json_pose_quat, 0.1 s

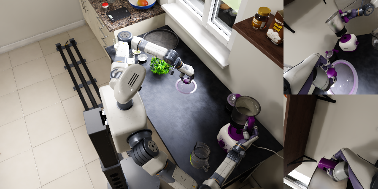R 696 -182 1171, 29 87 40, 95 -32 2, 0, tips 15 40 122, 21 54 124, 5 45 120, -11 47 118, -28 48 108. L 513 231 1137, 7 -4 -100, -84 53 -8, 12, tips 16 -26 123, 24 -58 128, 3 -49 124, -12 -47 122, -28 -49 109. Base. Camera -28 -643 2359, 15 58 -80, 95 -31 -5
{"right": {"position": [0.696, -0.182, 1.171], "rotation": [0.483, -0.438, -0.326, -0.684], "gripper": 0.000, "thumb": [0.015, 0.040, 0.122], "index": [0.021, 0.054, 0.124], "middle": [0.005, 0.045, 0.120], "ring": [-0.011, 0.047, 0.118], "little": [-0.028, 0.048, 0.108]}, "left": {"position": [0.513, 0.231, 1.137], "rotation": [0.022, -0.483, 0.875, -0.036], "gripper": 0.012, "thumb": [0.016, -0.026, 0.123], "index": [0.024, -0.058, 0.128], "middle": [0.003, -0.049, 0.124], "ring": [-0.012, -0.047, 0.122], "little": [-0.028, -0.049, 0.109]}, "base": [0.000, 0.000, 0.000]}

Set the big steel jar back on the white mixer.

{"right": {"position": [0.694, -0.178, 1.175], "rotation": [0.485, -0.432, -0.322, -0.688], "thumb": [0.020, 0.072, 0.105], "index": [0.019, 0.025, 0.108], "middle": [0.005, 0.043, 0.119], "ring": [-0.013, 0.060, 0.125], "little": [-0.028, 0.047, 0.108]}, "left": {"position": [0.511, 0.233, 1.138], "rotation": [0.023, -0.483, 0.875, -0.039], "gripper": 0.000, "thumb": [0.021, -0.063, 0.108], "index": [0.018, -0.025, 0.112], "middle": [0.005, -0.042, 0.121]}, "base": [0.002, -0.011, -0.017]}
